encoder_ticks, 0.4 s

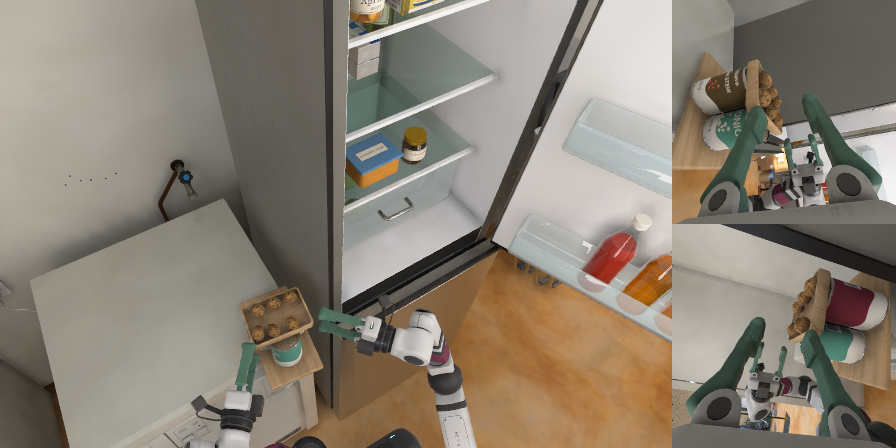R joints 108 2 72 -110 68 -87, 326 211 181, 8 100 0, 0 0 -100, 47. L joints 88 130 100 -76 88 -63, 208 351 180, 99 16 0, 0 0 100, 46. Torso joints 271. Camera -122 85 1145, 59 14 -79, 23 -97 0
3282,2066,2862,796,2822,1053,47,3044,3529,3186,1186,3046,1332,46,271

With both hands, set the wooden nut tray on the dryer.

3290,2071,2851,803,2821,1050,47,3021,3550,3171,1205,3024,1320,46,231
